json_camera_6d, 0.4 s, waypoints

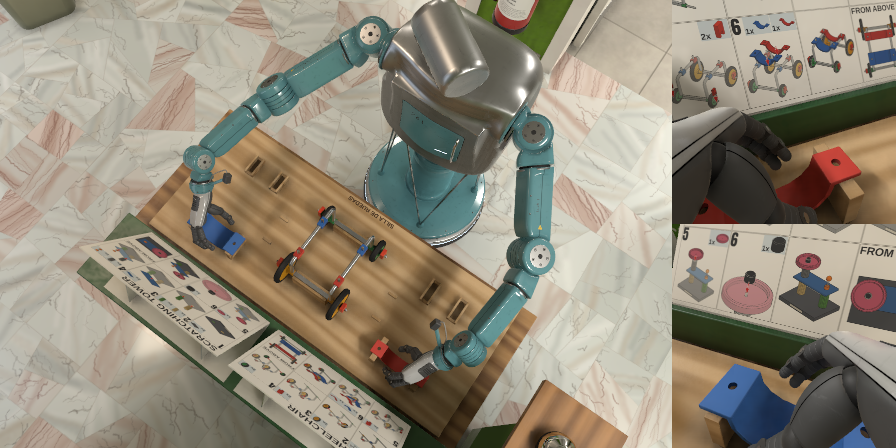R -324 27 1833, 47 59 66, -59 76 -26, 75, tips 15 2 125, 21 92 126, 4 92 125. L 155 359 1723, -48 -7 87, 58 -77 26, 53, tips 15 -13 124, 21 -81 125, 4 -81 125. Base. Camera 1808, 1 -32 -95
{"right": {"position": [-0.324, 0.027, 1.833], "rotation": [0.654, 0.265, -0.708, -0.591, 0.764, -0.260], "gripper": 0.075, "thumb": [0.015, 0.002, 0.125], "index": [0.021, 0.092, 0.126], "middle": [0.004, 0.092, 0.125]}, "left": {"position": [0.155, 0.359, 1.723], "rotation": [-0.651, -0.638, -0.412, 0.585, -0.767, 0.264], "gripper": 0.053, "thumb": [0.015, -0.013, 0.124], "index": [0.021, -0.081, 0.125], "middle": [0.004, -0.081, 0.125]}, "base": [0.000, 0.000, 0.000]}

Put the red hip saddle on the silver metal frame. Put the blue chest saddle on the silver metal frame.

{"right": {"position": [-0.312, 0.042, 1.849], "rotation": [0.654, 0.265, -0.709, -0.591, 0.764, -0.260], "gripper": 0.075, "thumb": [0.015, 0.002, 0.125], "index": [0.021, 0.092, 0.126], "middle": [0.004, 0.092, 0.125]}, "left": {"position": [0.143, 0.357, 1.745], "rotation": [-0.651, -0.638, -0.412, 0.585, -0.767, 0.265], "gripper": 0.053, "thumb": [0.015, -0.013, 0.124], "index": [0.021, -0.081, 0.125], "middle": [0.004, -0.082, 0.125]}, "base": [0.000, 0.000, 0.000]}
